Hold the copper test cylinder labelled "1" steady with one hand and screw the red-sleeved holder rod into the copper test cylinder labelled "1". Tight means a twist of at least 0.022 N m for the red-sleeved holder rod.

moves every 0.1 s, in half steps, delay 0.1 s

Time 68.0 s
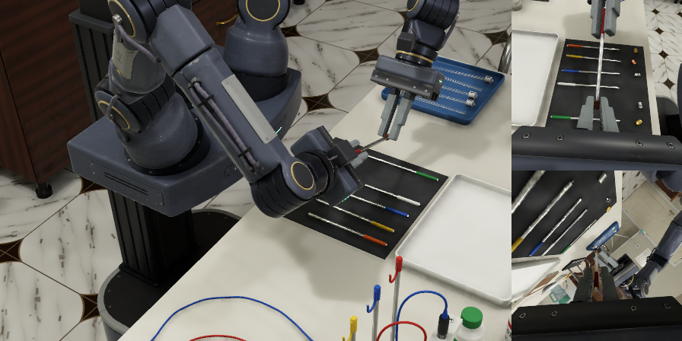C539 R531699504553534577433461563013e456624493 L545709524464577448417500557009e569652632

R497498501440462413500
R499498502440462413500
R499498502438462412500
R497498501440460413500
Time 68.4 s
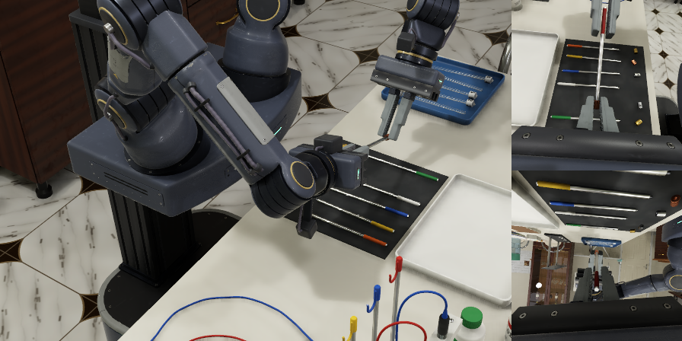C539 R531699504553534577416535542013e453625491 L545709524464577448417500557009e569652632

R498498499440460413500
R498500499439460411500
R499500502440462413500e492504491
R499498504440462413500
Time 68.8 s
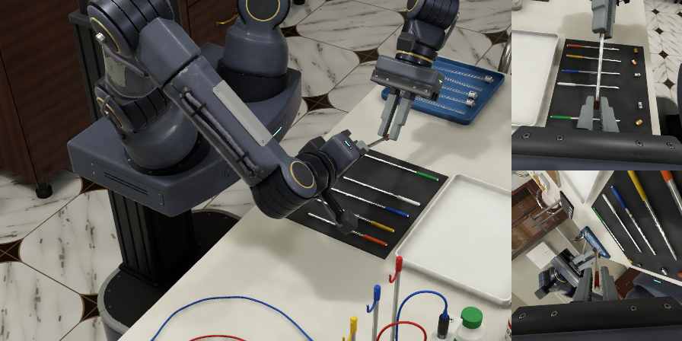C539 R531699503553534577446584500013e451626489 L545709524464577448417500556009e569652632

R499498502439460411500
R497498501439460411500
R497498501440462413500
R497498501438462412500
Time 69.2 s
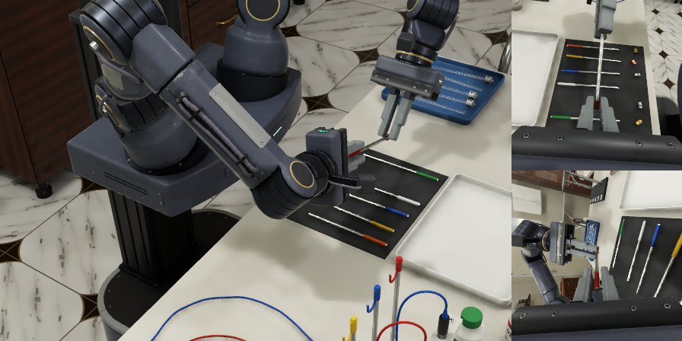C539 R531699504553534578511588454013e448628487 L545709524464577448417500556009e569652632

R500500500438462412500
R499500502440460413500
R499498502439460411500
R497498501439460411500
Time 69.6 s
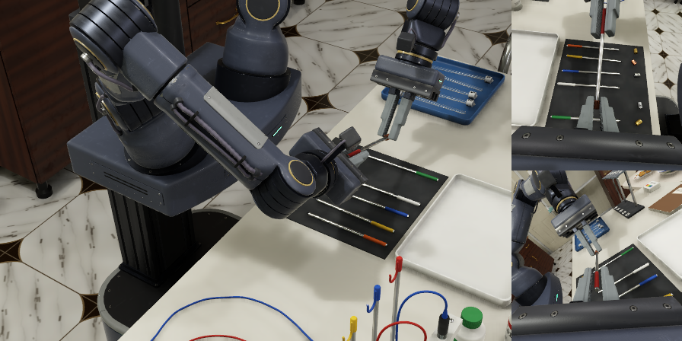C539 R531699504553534578573528438013e444630483 L545709524464577448417500557009e569652632

R497498501439460411500e489510490
R499498502439460411500
R499498502452470429500
R498500499474486462500
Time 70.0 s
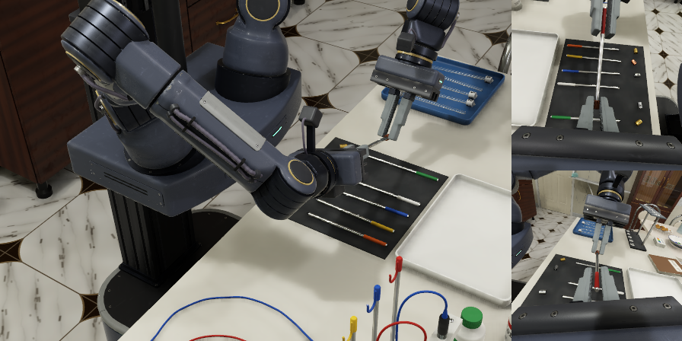C539 R531699504553534578582454465013e441632481 L545709524464577448417500557009e569652632

R497500501493496489500
hold
R499498502
R499498502500500500495
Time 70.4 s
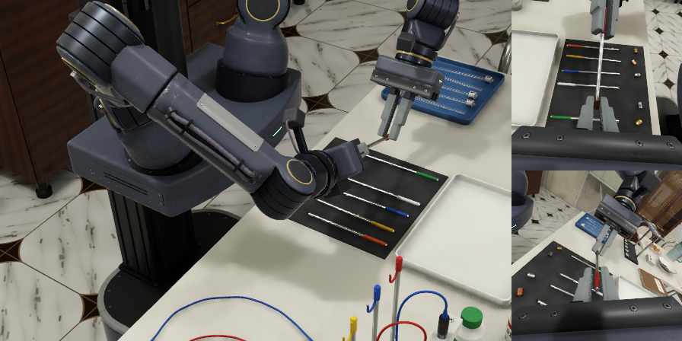C539 R531699504553534578578444471013e441633481 L545709524464577448417500556009e569652632

hold
hold
R497498501499500502497
hold
R497500501500500500500
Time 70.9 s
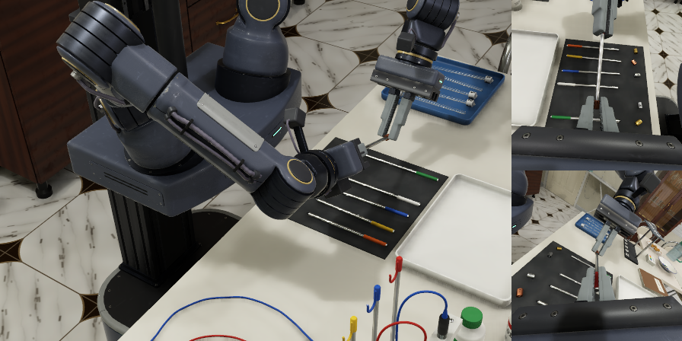C539 R531699504553535577578445471005e441632481 L545709524464577448418500557009e569652632

R499500502513508519504
R499500502536522552500
R499498502551534576500
R497498501558538586500
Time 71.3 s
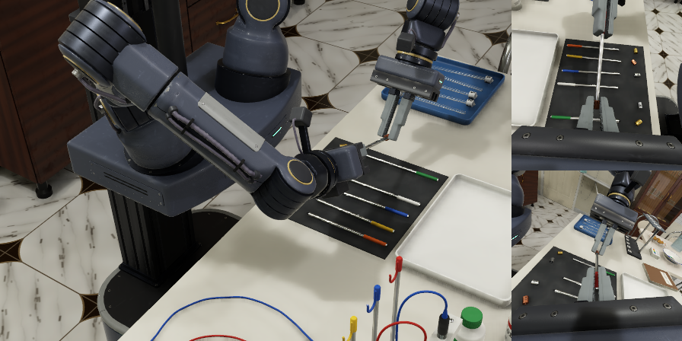C539 R531699504553534578584470456005e443631482 L545709524464577448417500556009e569652632

R497498501558538586500
R497500501558536586500
R497500501558538586500
R499498502558538586500
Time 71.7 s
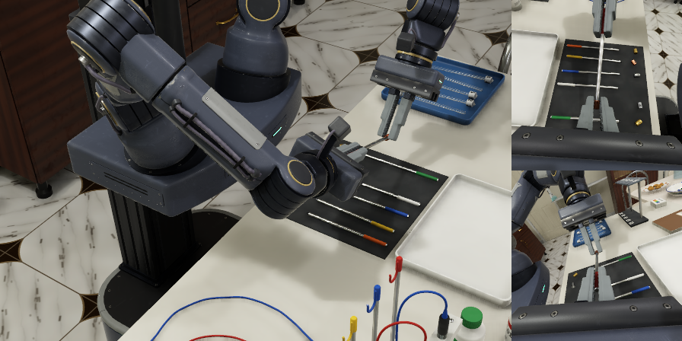C539 R531699504553534577570534437005e445630484 L545709524464577448418500557009e569652632

R499498502559536584500
R497498501559536584500
R497500501560538587500
R497498501559536584500
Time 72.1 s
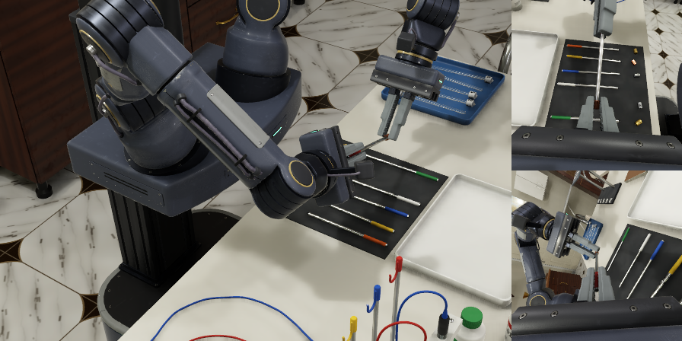C539 R531699504554534577506590456005e448627487 L545709524464577448418500557009e569652632

R497498501560538587500
R497498501559536584500
R497498501559536584500
R499498502560538587500e521494513
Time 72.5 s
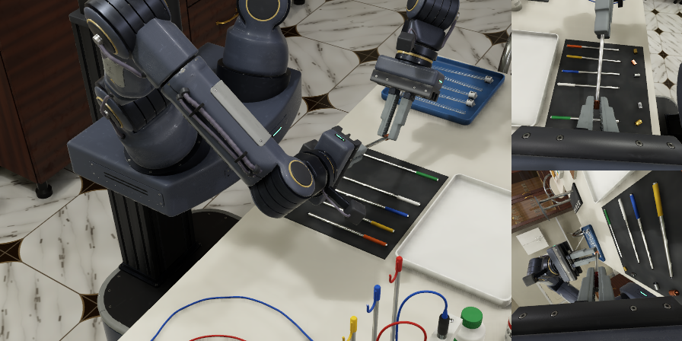C539 R531699504554535577443582502005e451626490 L545708524464577448418500557009e569652632

R497498501561538585500
R497498501559538584500
R497498501559536584500
R497498501559536584500
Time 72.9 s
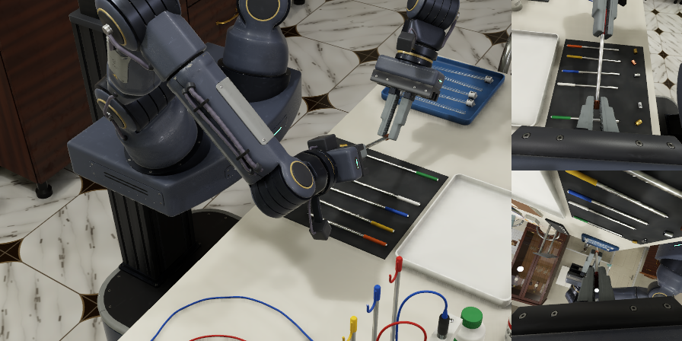C539 R531699504553535577416525547005e454625492 L545709524464577448418500557009e569652632

R499498502559538584500
R497498501559538584500
R497498501547530568500
R497498501525516533500
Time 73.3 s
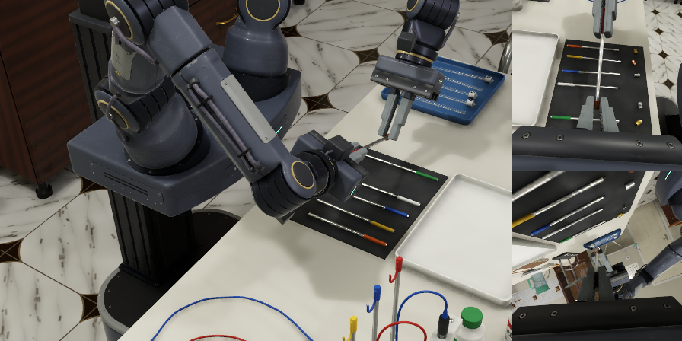C539 R531699504553535577438454563005e457624494 L545709524464577448417500557009e569652632

hold
R498498499500500500500
hold
hold
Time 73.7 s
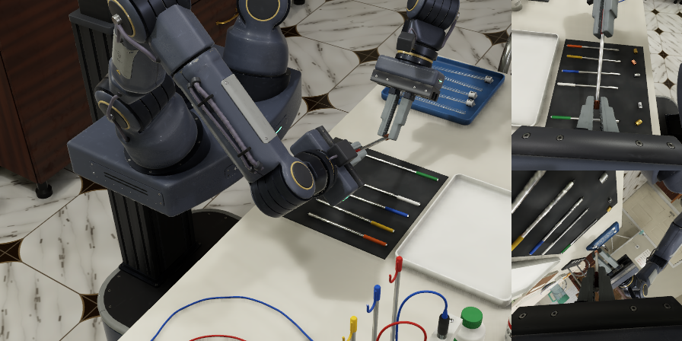C539 R531699504553535577445445563005e457624494 L545708524464577448418500557009e569652632

R497498501513508519500
R497498501526516538500
R499498502531520546500
R499500502530520543500
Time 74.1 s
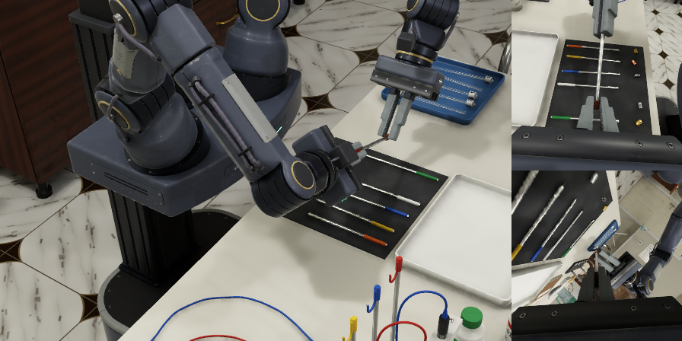C539 R531699504553535577461429559005e458624495 L545709524464577448417500556009e569652632

R498498499523514533500
R497498501494496492500
hold
hold
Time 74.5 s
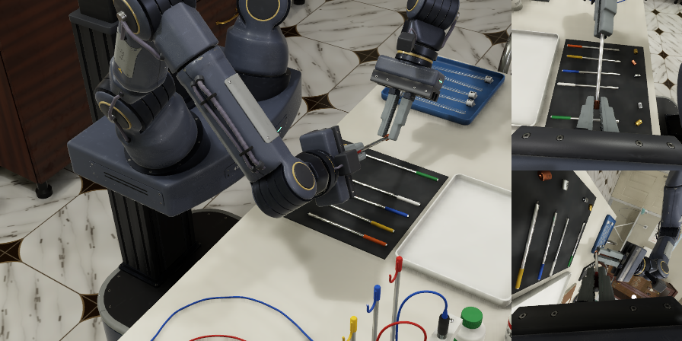C539 R531699504553535577470422556005e458624495 L545709524464577448417500556009e569652632

hold
hold
R499498502508506513500
R499498502517512525500
R499498502522514530500
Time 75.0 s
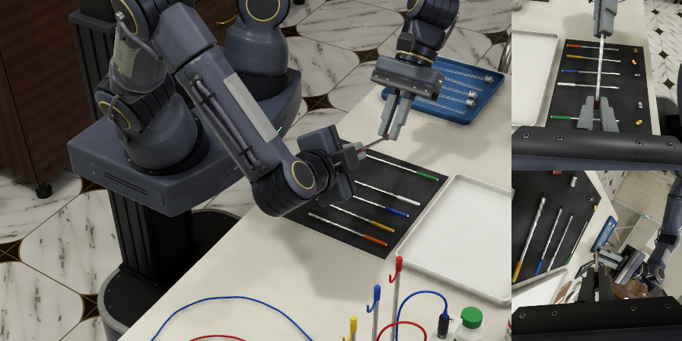C539 R531699504553535577476419554005e458623496 L545709524464577448418500557009e569652632

R497500501523514533500
R497498501523514533500
R497498501523514533500
R499498502521514532500
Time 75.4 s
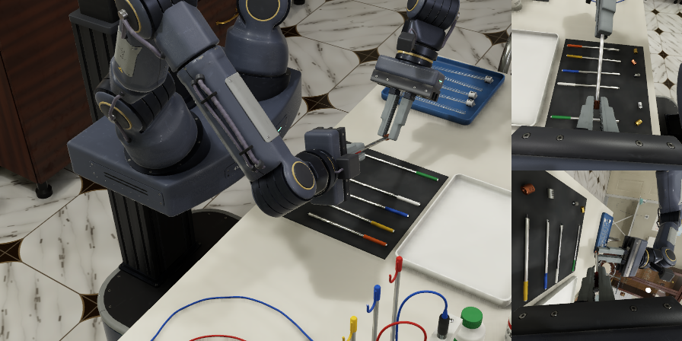C539 R531699504553535577501408540005e459623496 L545709524464577448418499557009e569652632

R500498500520514530511
R500498500513508519500
R497500501
hold
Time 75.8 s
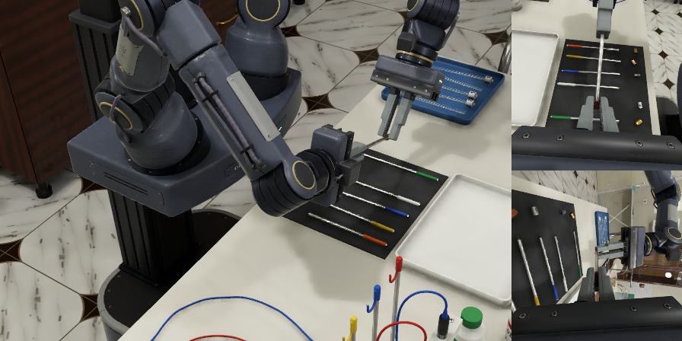C539 R532699504553535577520406529005e460623497 L545709524464577448417499556009e569652632

hold
hold
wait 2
R492494491
R482488477
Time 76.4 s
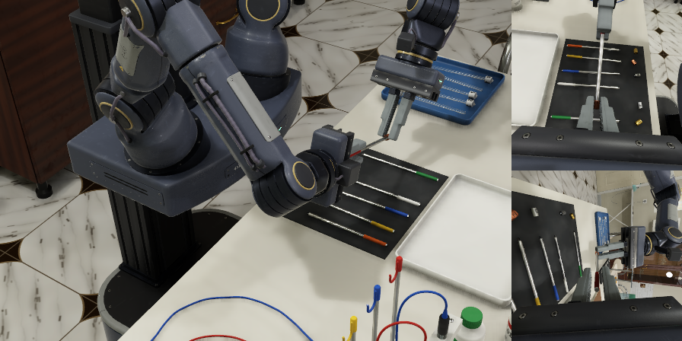C539 R531699503553535577520406529016e460623497 L545709524464577448417500557009e569652632

R469480458
R460472447500500500506
R453464436
R451458431500500500511
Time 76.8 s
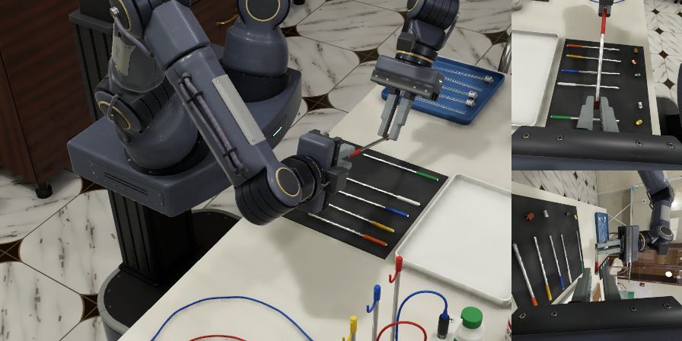C539 R525695494553535577520406529017e457623496 L545709524464577448417500557009e569652632

R446452426 L497498501502494501500
R446450428500500500503 L497496501506488502500
R457458440 L495496503512480502500
R469470458 L492496504516474501500
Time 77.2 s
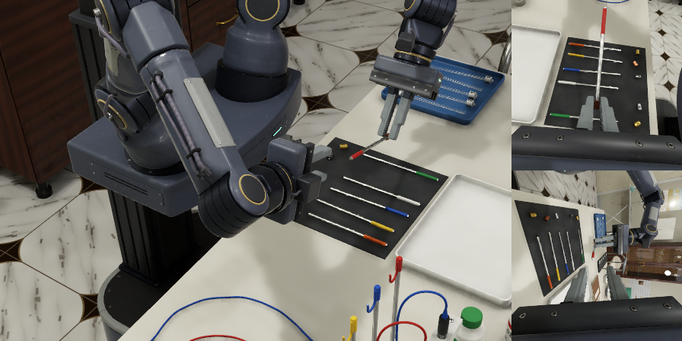C539 R513684478553535577520406529030e451624493 L545708524467579449413496550009e567648631

R485484480 L488496504518468502500
L484496503518468502500
R499498502 L480496504516466501500
L475498505515466501500
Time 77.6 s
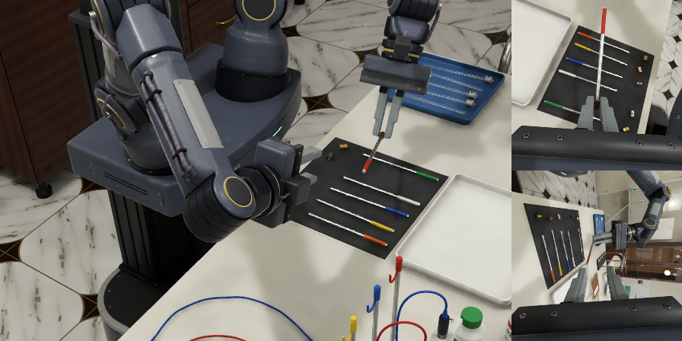C539 R511682475553535577520406529030e451624492 L542708524478586453404490527009e560637628

L471500505515466501500
L468502507515466501500
L467502506515464501500
L464504507513464500500
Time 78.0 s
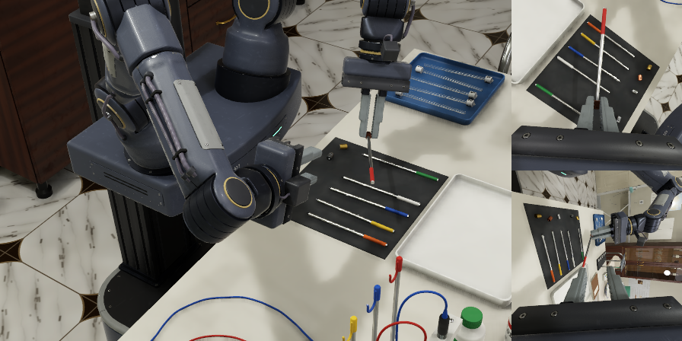C539 R511682475553535577520406529030e451624492 L537709525487590458401488505009e553630624

L465504505511464499500
L464506507509464499500
L462508507509464499500
L462510507509466499500
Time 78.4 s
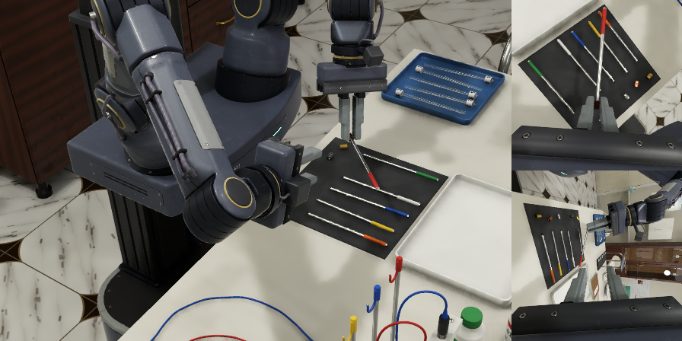C539 R511682475553535577520406529030e451624492 L528710526500593464404490474009e542621617

L463510505507464498500e471486465
L464510507505462497500
L466512508506464496500
L468514507506464496500
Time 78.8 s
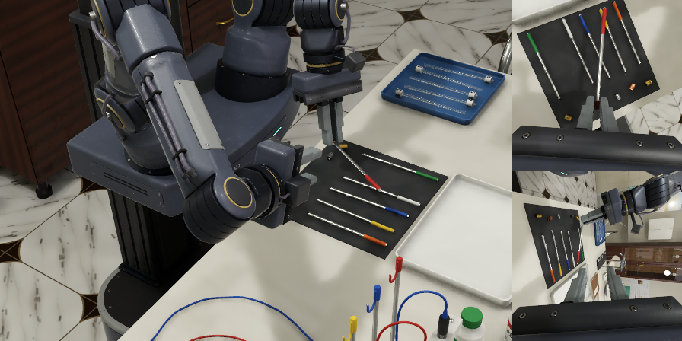C539 R511682475553535577520406529030e451624492 L521713527511595470414494450009e535618610

L471516505504462495500
L473518506502462494500
R499498504 L475524506502466494500
L479530506501472496500
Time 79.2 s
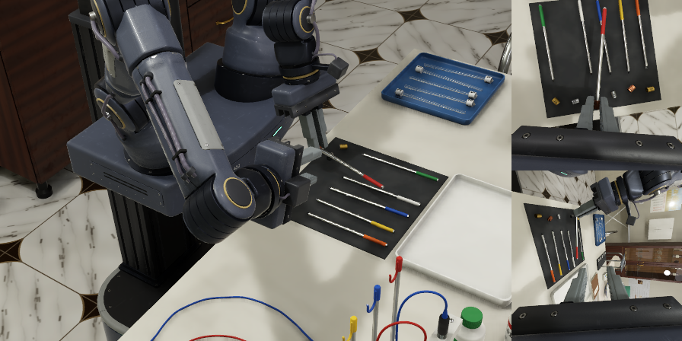C539 R511682475553535577520406529030e451624492 L515717528522595477430499429009e528617601

L486536504501480498500
L491536503501488498500
L495530503
L497522503
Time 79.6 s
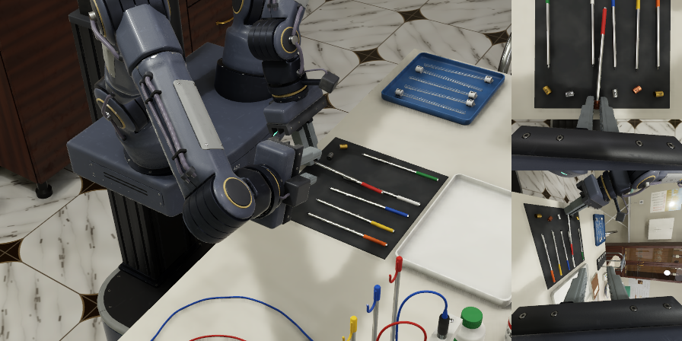C539 R511682475553535577520406529030e451624492 L513725528525595480437500422009e525618593

L501514503
L499506502
L497502501
hold
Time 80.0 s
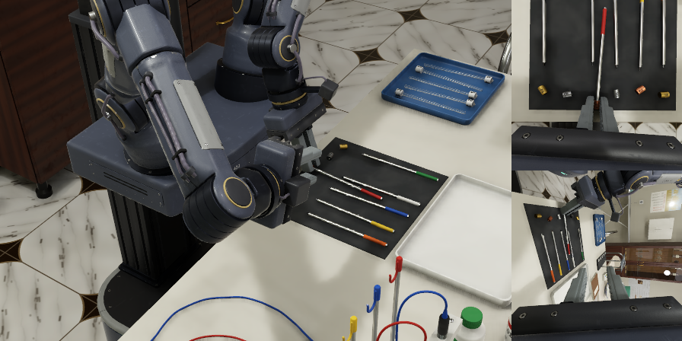C539 R511682475553535577520406529030e451624492 L513727528525595480437500422009e525619592

hold
hold
hold
R501498504
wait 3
L499500502500500500510
L499500502500500500508
hold
hold
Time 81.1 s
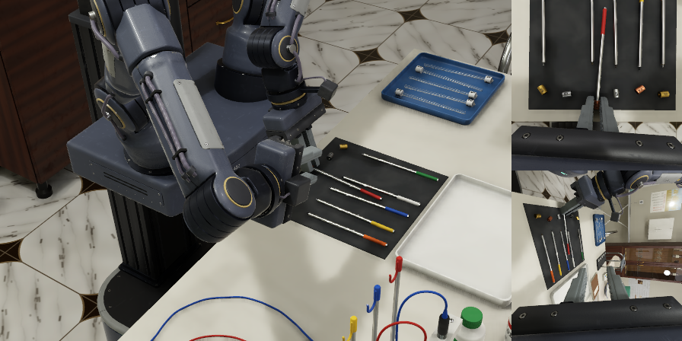C539 R511682475553535577520406529030e451624492 L513727528525595480437500422009e525619592

hold
hold
L501490504
L501472504
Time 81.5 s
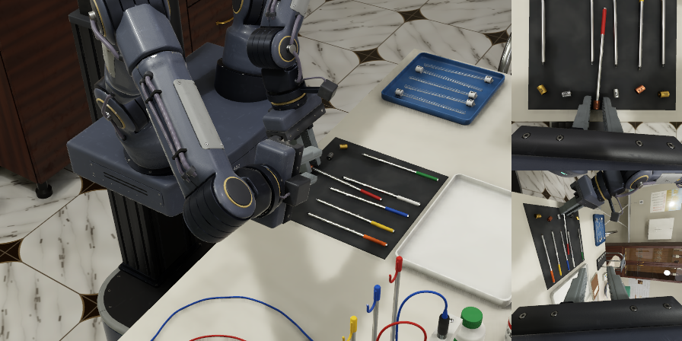C539 R511682475553535577520406529030e451624492 L513727528525595480437500422017e525619592

L501444509
L504414514
L508400521
L509396530e500480582
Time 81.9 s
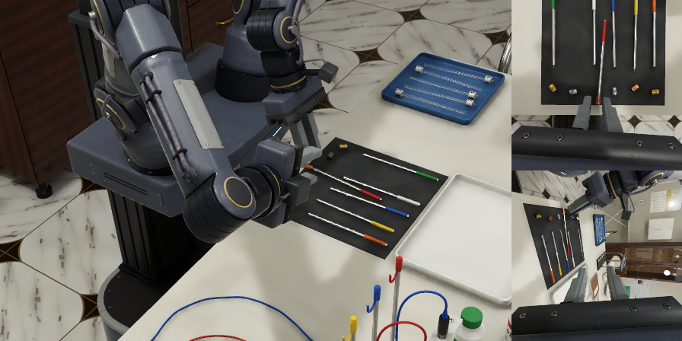C539 R511682475553535577520406529030e451624492 L514713530525595480437500422017e524614605

L508412532
L508432528
L506460519
hold
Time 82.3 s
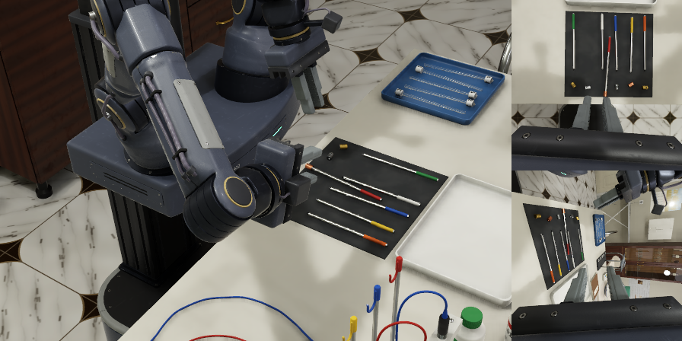C539 R511682475553535577520406529030e451624492 L515697535525595480437500422017e524612617

L501496503
hold
hold
hold
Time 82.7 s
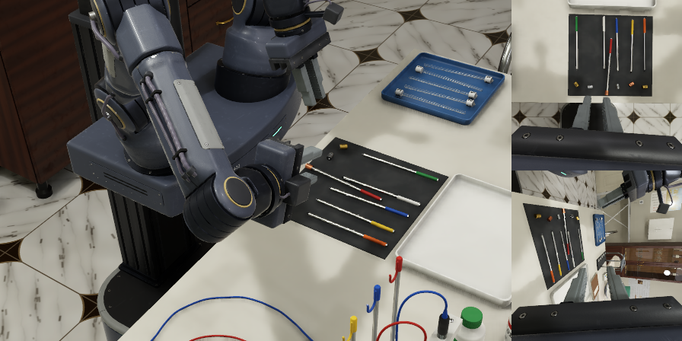C539 R511682475553535577520406529030e451624492 L516696536525595480437500422017e524612617

hold
hold
hold
hold
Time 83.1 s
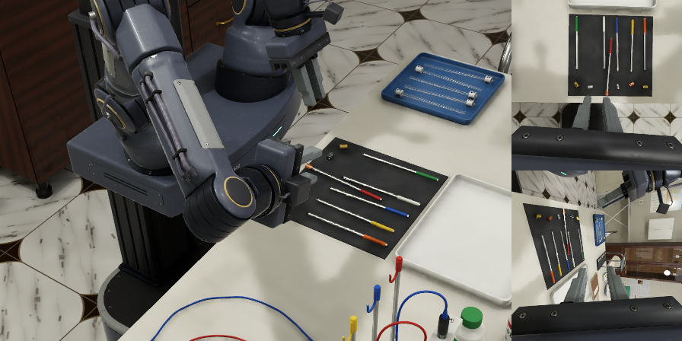C539 R511682475553535577520406529030e451624492 L516696536525595480437500422017e524612617

hold
hold
hold
hold
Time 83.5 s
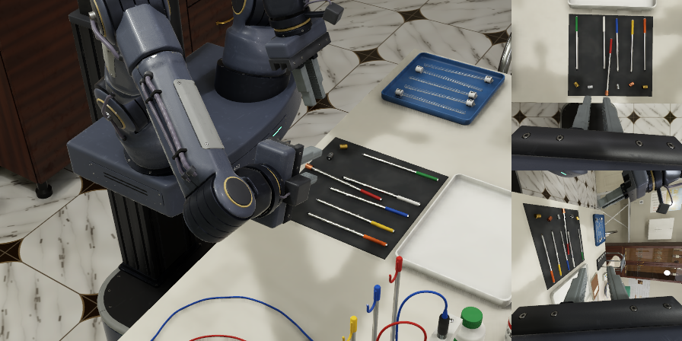C539 R511682475553535577520406529030e451624492 L516696536525595480437500422017e524612617

done
